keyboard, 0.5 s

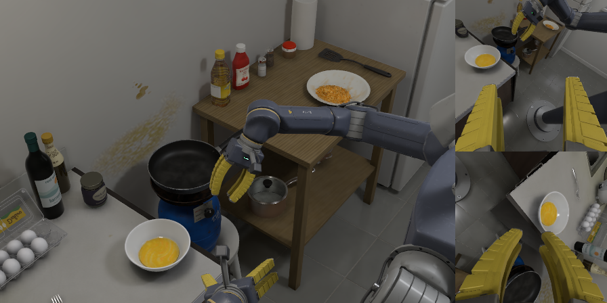R -30 1132 1145, -46 82 -34, -87 -50 -2, 35. L 11 1012 777, 14 54 83, 95 -30 3, 110. Camera 1298, -1 65 76, 100 1 0

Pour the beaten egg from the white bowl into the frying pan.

R> a61 f50 s27 i13 q12 j1 x1
